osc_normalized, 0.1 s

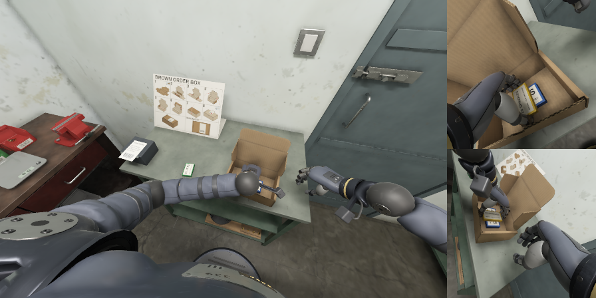R 434 -200 972, 13 12 -98, 72 67 18, 24, tips 15 27 124, 21 66 125, 4 66 125, -12 67 121, -27 69 109. L 457 -23 875, 5 0 -100, -99 13 -5, 76, tips 15 -3 125, 21 -94 126, 4 -94 126, -13 -93 121, -28 -93 108. Base. Head 15 50. Camera 124 20 1474, 62 17 -77, 26 -97 0

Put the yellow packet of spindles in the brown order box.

[0.000, 0.000, 0.000, 0.000, 0.000, 0.000, 0.50, 0.000, 0.000, 0.000, 0.000, 0.000, 0.000, 0.000, 0.000, 0.000, 0.000, 0.000, 0.000, 0.000, 0.000, 0.000, 0.000, 0.000, 0.000, 0.000, 0.000, 0.000, -0.65, 0.000, 0.009, 0.001, 0.000, -0.007, 0.001, 0.000, -0.007, 0.000, 0.000, -0.006, 0.000, 0.000, -0.006, -0.006, 0.000, 0.000, 0.000, 0.000, 0.000]
